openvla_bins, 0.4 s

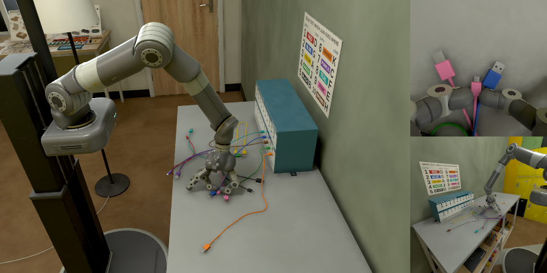R 52 213 1269, -7 93 35, -94 -18 30, 5, tips 0 -18 158, 30 110 168, 0 10 160, -30 117 163. Base. Camera 893, -5 -83 -55

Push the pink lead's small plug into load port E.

123 126 112 128 128 128 0 128 129 127 128 120 132 128 127 127 128 126 129 128 128 128
